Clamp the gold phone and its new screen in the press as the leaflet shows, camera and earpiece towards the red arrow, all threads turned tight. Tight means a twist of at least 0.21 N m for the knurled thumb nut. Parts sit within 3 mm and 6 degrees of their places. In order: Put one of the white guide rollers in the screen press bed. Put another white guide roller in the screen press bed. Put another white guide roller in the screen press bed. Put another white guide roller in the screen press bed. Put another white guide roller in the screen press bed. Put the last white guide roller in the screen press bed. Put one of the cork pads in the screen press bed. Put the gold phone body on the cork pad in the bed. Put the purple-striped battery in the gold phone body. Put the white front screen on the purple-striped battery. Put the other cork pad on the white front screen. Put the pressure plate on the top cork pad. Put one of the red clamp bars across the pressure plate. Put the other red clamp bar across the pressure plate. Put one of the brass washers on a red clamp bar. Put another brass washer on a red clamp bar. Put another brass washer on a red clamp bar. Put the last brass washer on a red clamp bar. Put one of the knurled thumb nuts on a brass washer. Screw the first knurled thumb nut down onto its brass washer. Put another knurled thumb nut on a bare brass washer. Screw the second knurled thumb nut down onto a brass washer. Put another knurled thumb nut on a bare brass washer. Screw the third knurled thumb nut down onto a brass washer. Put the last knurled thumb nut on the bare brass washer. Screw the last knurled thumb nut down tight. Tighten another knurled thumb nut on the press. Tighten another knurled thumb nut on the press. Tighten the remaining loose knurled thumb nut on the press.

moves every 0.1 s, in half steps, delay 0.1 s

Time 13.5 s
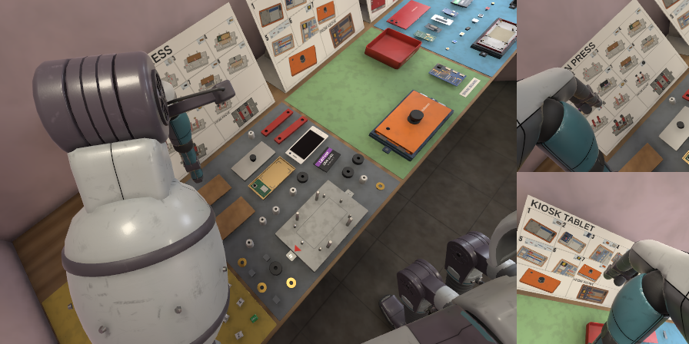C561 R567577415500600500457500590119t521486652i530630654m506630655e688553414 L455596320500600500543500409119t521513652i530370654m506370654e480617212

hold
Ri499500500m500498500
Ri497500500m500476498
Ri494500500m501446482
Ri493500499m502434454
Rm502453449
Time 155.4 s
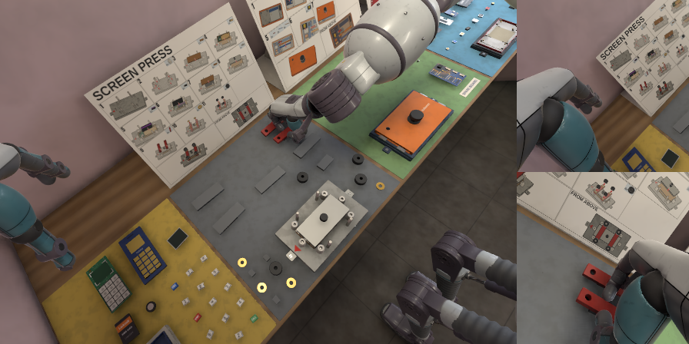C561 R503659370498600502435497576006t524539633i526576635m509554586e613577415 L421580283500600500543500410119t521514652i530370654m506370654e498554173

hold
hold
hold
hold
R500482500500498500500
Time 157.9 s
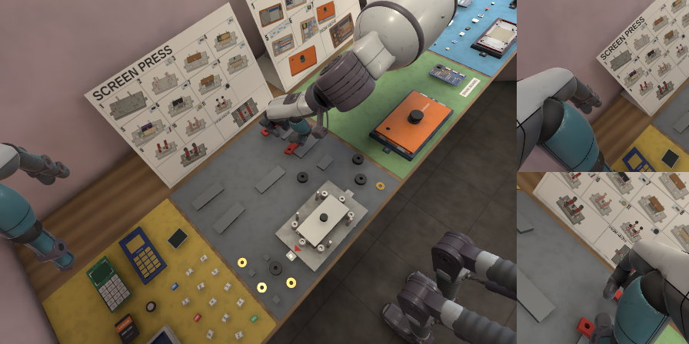C561 R501648360500600500416500555013t524535634i526582635m509554592e614570414 L421580283500600500543500410119t521514652i530370654m506370654e498554172

R463514585502536500500
R476514556502526500500
R486502527
hold
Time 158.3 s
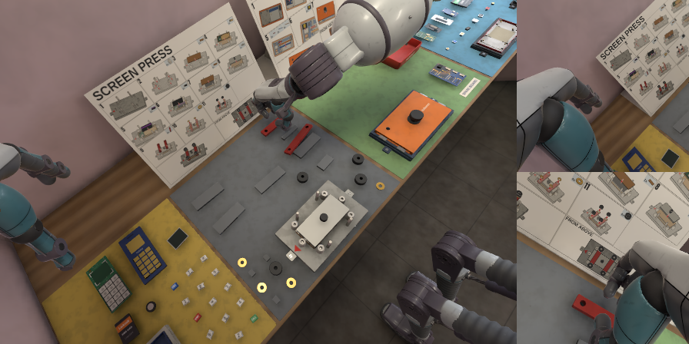C561 R494651376501600499432501573014t524534634i526583636m509554593e611574413 L421580283500600500543500410119t521514652i530370654m506370654e498554172

hold
R502516500502500502500
R502532502502502502500
R502540502e496518500
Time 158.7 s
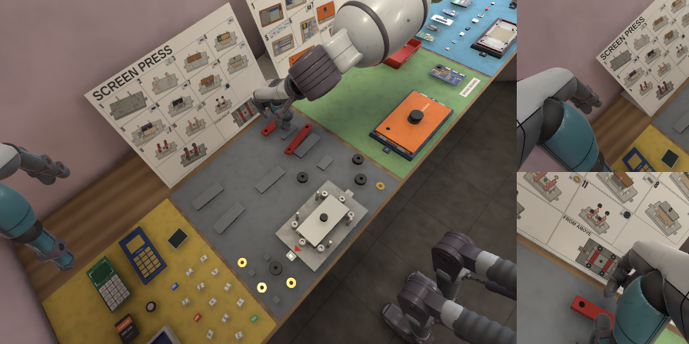C561 R494653376500600500432500573014t524534634i526583636m509554593e611574413 L421580283500600500543500410119t521514652i530370654m506370654e498554172

R500532500e494514498
R500520500e498510500
Re500502500
hold
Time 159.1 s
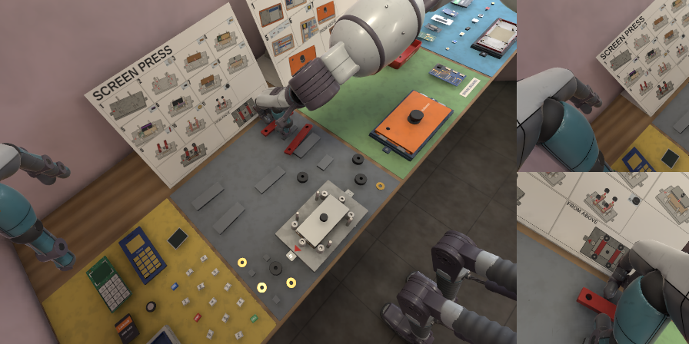C561 R494659376500600501432499574014t524534634i526583636m509554593e610578413 L421580283500600500543500410119t521514652i530370654m506370654e498554173

Rt500502500i500498500
Rt500506500i500495500
Rt500505500
Ri501495500
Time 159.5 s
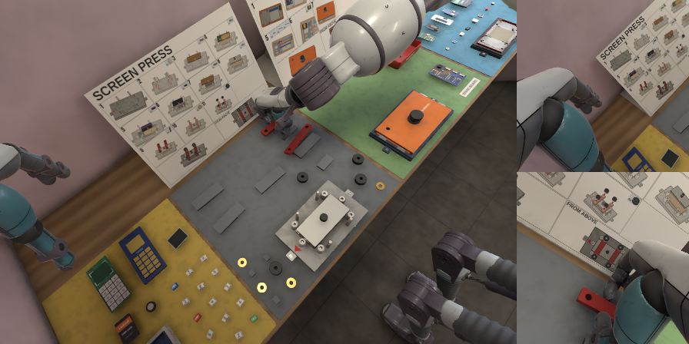C561 R494659376500600501432499574009t524538634i526579636m509554593e610577413 L421580283500600500543500410119t521514652i530370654m506370654e498553172

Ri501495500
Ri501495500
Rt500497499i500499499
Rt500501498i500497498m500500499
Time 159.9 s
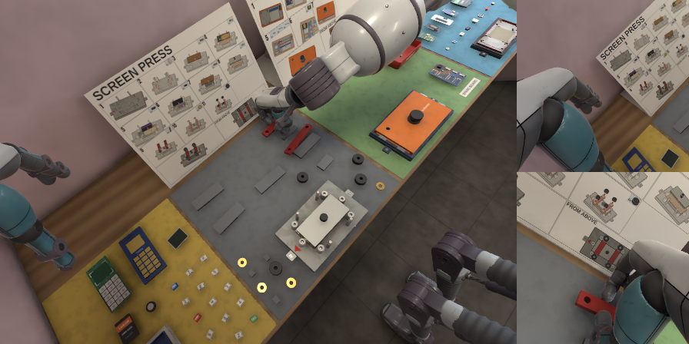C561 R494658376499600501432499574006t524538634i527575636m509554593e610577413 L421580283500600500543500410119t521514652i530370654m506370654e498553172

Rt501505497i501495497m500499496
Rt501509497i502491497
Rm500500496
Rm500500496
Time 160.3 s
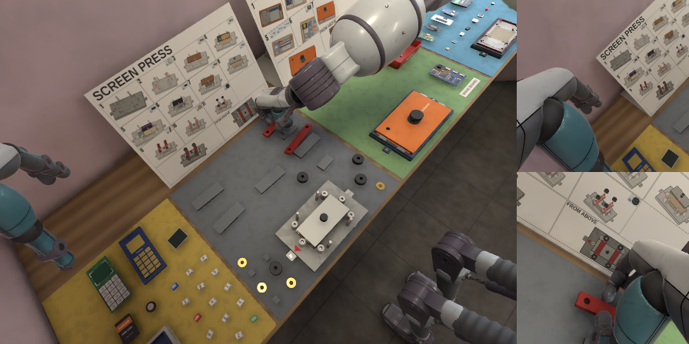C561 R494658376499600501432499574006t524538633i528574636m509554589e610577413 L421580283500600500543500410119t521514652i530370654m506370654e498553172

Rm500500496
Ri501492496m500500496
Rm500500496
R500498500
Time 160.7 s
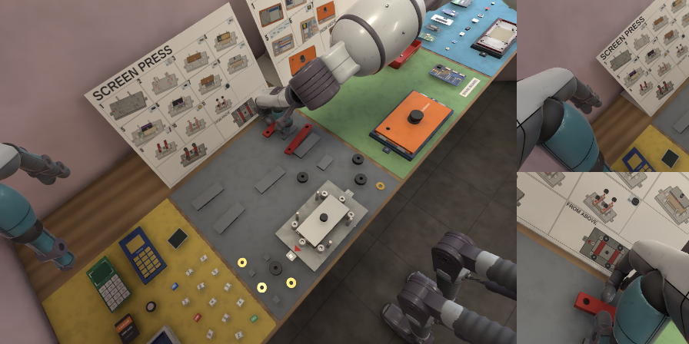C561 R494658376499600501432499574006t524538634i528574636m509554583e610577413 L421580283500600500543500410119t521514652i530370654m506370654e498553172

R502482500500498500500t501509496m500500496
R502466494500492502500
R510460469500472502500
R517464438500454500500m500502499e525478510
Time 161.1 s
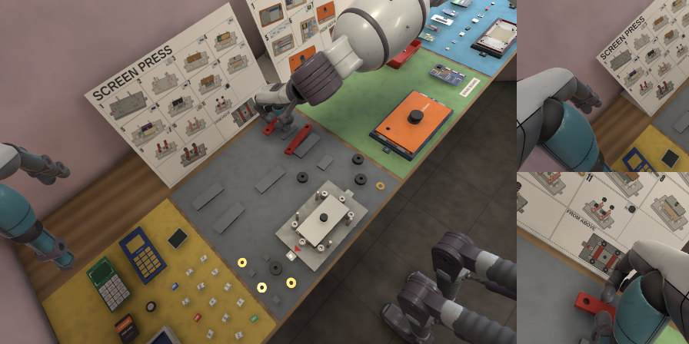C561 R494654375499600501429499570006t524538634i528574636m509554580e612576414 L421580283500600500543500410119t521514652i530370654m506370654e498553172

R527470408500448498500e519476507
R529476385498448498500e504482500
R532482377498444500500e502488498
R532482377498440500500e500488498
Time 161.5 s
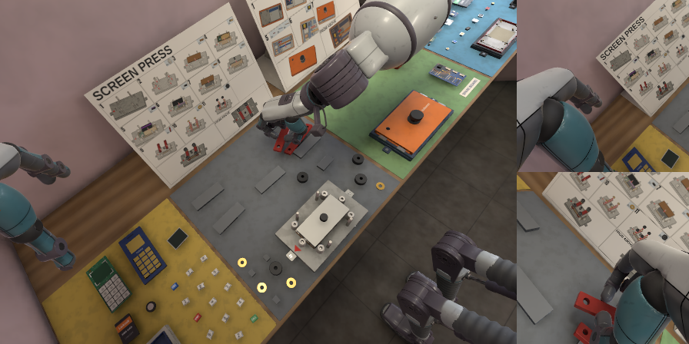C561 R500649355499600501408499540007t524538634i528574636m509556579e615571415 L421580283500600500543500410119t521514652i530370654m506370654e498554173

R532478377496438500500e494488494
R536488375496438496500e485496491 Le498506502
R532482377496438498500e481488487
R530478377496438498500e472488482
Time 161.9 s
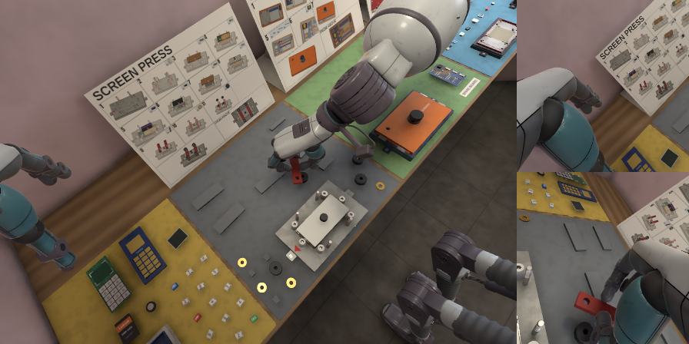C561 R507645329500600500400500496007t524538634i528574636m509556579e613569413 L421580283500600500543500410119t521514652i530370654m506370654e498555173

R536488375496440498500e464498479
R532486377496444498500e456494471
R531488383496444498500e453500470
R530496393496446498500e453508470
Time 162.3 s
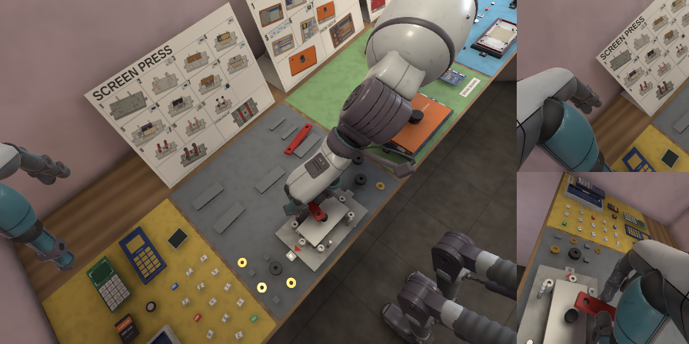C561 R515641301501600499413501451007t524538634i528574636m509556579e603567407 L421580283500600500543500410119t521514652i530370654m506370654e498554173

R520508428496456498500
R509516465496468500500
R501514492496482500500
R500506500498494498500
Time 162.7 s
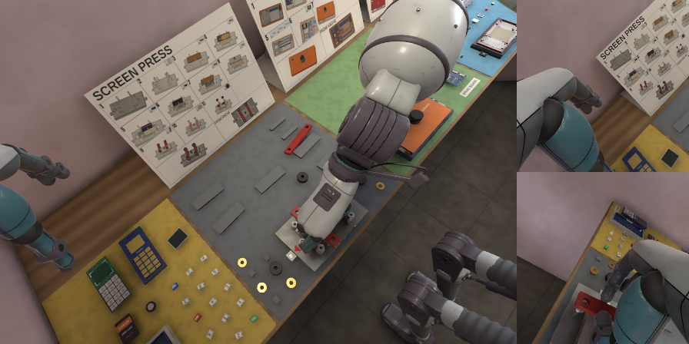C561 R517644291501600498427500432007t524538634i528574636m509556579e598569404 L421580283500600500543500410119t521514652i530370654m506370654e498553172

hold
hold
hold
hold
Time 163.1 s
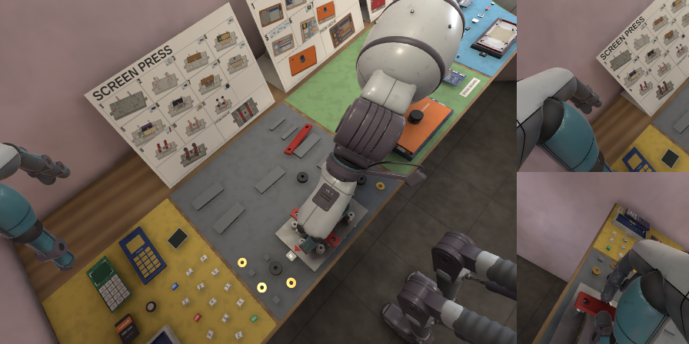C561 R517644291502600498428500431007t524538634i528574636m509556579e598571404 L421580283500600500543500410119t521514652i530370654m506370654e498553172

R500500500500502502500
R500502500500508504500
R500502500502510506500
R498504502502510506500
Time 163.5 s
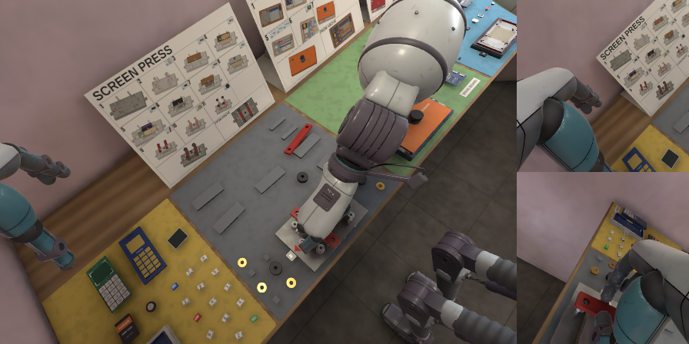C561 R517644291500600498425499434007t524538634i528574636m509556579e598571404 L421580283500600500543500410119t521514652i530370654m506370654e498553172

R498506500500508506500e500496498
R500510500
R500512500
R500510500
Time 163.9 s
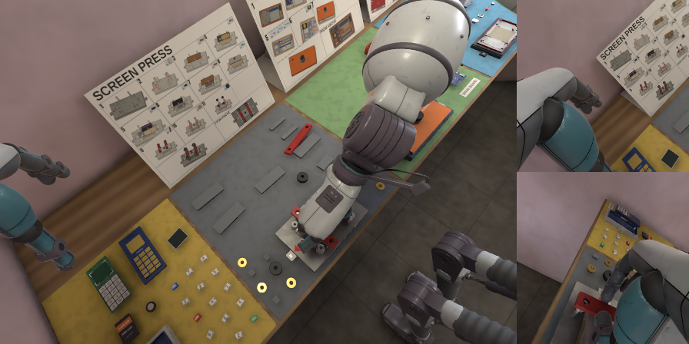C561 R517646291497600499423497437007t524538634i528574636m509556579e598570404 L421580283500600500543500410119t521514652i530370654m506370654e498553172

R500506500
hold
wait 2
R500500500
R500506500502502500500
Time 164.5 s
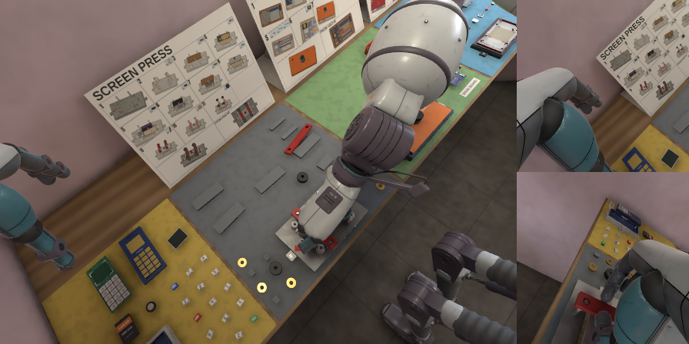C561 R517647291497600499423497437007t524538634i528574636m509556579e598571404 L421580283500600500543500410119t521514652i530370654m506370654e498553172

R500510500
R500512500
R500512500
R500512500
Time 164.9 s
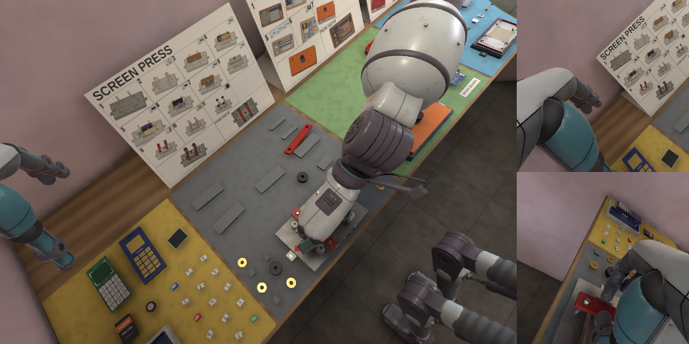C561 R517649291497600500422498437007t524538634i528574636m509556579e598572404 L421580283500600500543500410119t521514652i530370654m506370654e498553172

R500510500
hold
R500502500
hold
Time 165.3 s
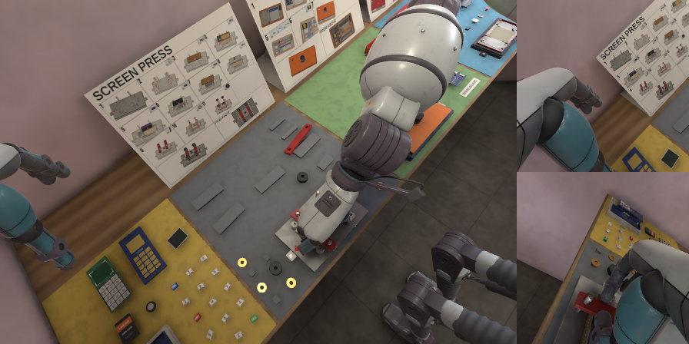C561 R517651291497600500422497437007t524538634i528574636m509556579e597574404 L421580283500600500543500410119t521514652i530370654m506370654e498553172

hold
R500500500500500498500t501505498i500496498
Rt500500501i500499500
Rt500499500i500501500
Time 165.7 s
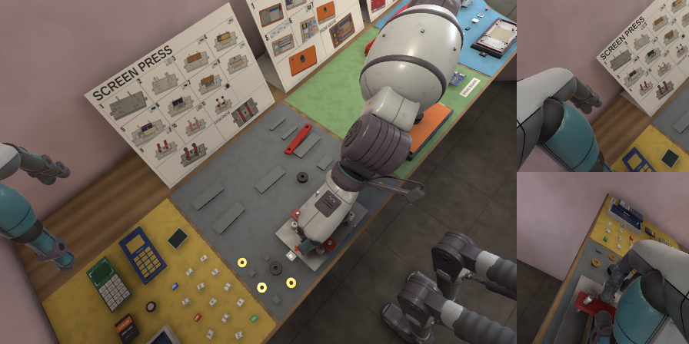C561 R517651291498600499422498438007t524538634i527574636m509556579e597574404 L421580283500600500543500410119t521514652i530370654m506370654e498553172

hold
Rt500498500i500502500
Rt500497500i499506500m500499505
Rm500500507
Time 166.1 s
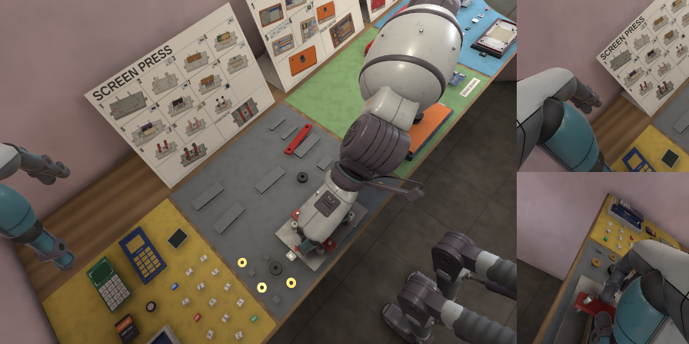C561 R517651291498600499422498437009t524537634i527575636m509556579e597574404 L421580283500600500543500410119t521514652i530370654m506370654e498553172

Rt500499500m500500507
Rt500501500m500500507
Rm500499506
R500488502500502500500t500499499i499502499m500499505
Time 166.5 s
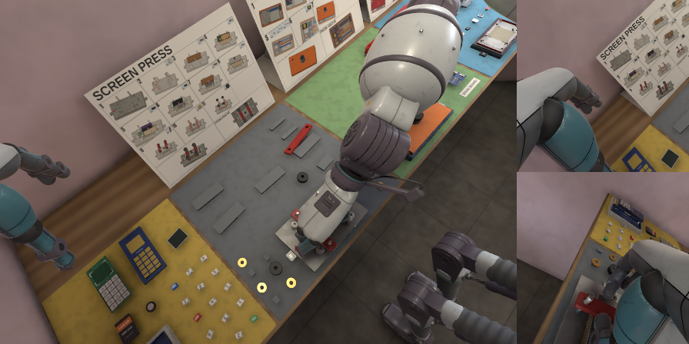C561 R517651291498600499422498437013t524535634i526580636m509555587e597574404 L421580283500600500543500410119t521514652i530370654m506370654e498553172

R500470502500504500500e504474498
R495458514502520496500e508460499
R491460539501542488500t500499500i500501500e512460501
R482474572501558484500e523468510
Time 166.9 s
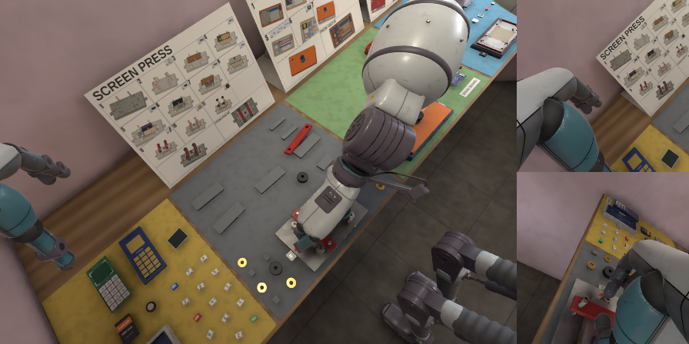C561 R517646292499600500418499442014t524534633i526582635m509554592e598569404 L421580283500600500543500410119t521514652i530370654m506370654e498554173

R476498604501562484500e534478519
R472514627501562484500m500500501e538488523
R472522631501564484500e534494521
R472522631501568482500e525498516
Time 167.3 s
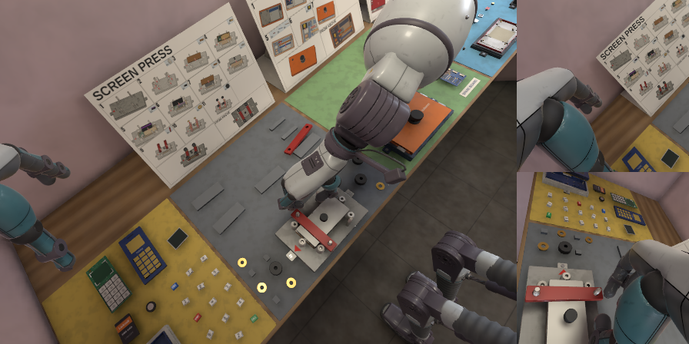C561 R512644315511599496401511487015t524534633i526583635m509554593e606565408 L421580283500600500543500410119t521514652i530370654m506370654e498554172

R472520631503568482500e517494509
R474524628503566482500e510496505
R474524624503564484500e506498504
R477518610503556486500e500500500
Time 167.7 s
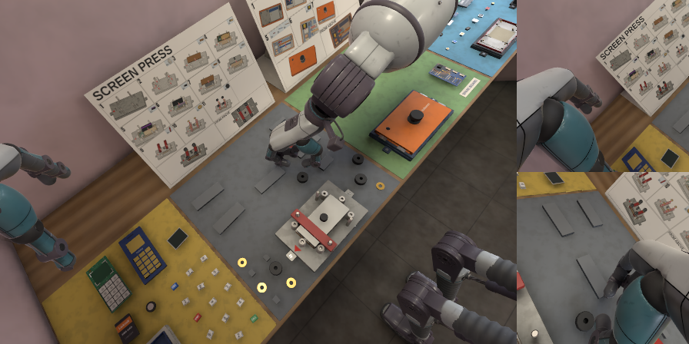C561 R508648339520597489407522529015t524534633i526583635m509554593e609565410 L421580283500600500543500410119t521514652i530370654m506370654e498554172

R483516584503544488500e494502496
R490512551504526494500e492500495
R496504522504510498500
hold
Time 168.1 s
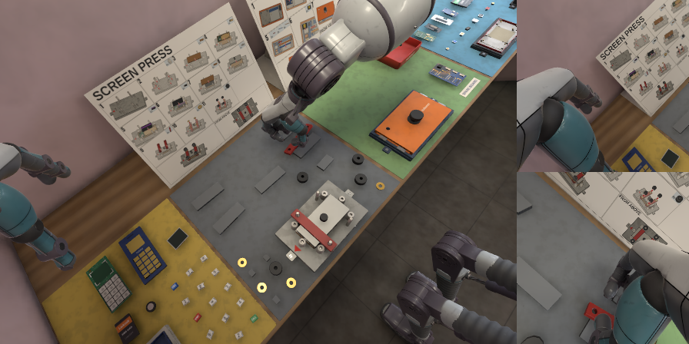C561 R504651357523596482423529557015t524534633i526583635m509554593e609565410 L421580283500600500543500410119t521514652i530370654m506370654e498554172

R500500498502500500500
hold
hold
hold
